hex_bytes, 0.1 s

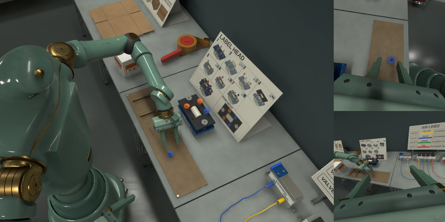R -52 738 211, 66 41 63, 71 -5 -71, 110. L 16 1068 605, 17 82 -55, -96 1 -30, 42. Base. Camera 2000, 0 81 58, 100 0 0

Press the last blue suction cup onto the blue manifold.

8008008008008008000007F881B82F7F77FA8189EE800800800
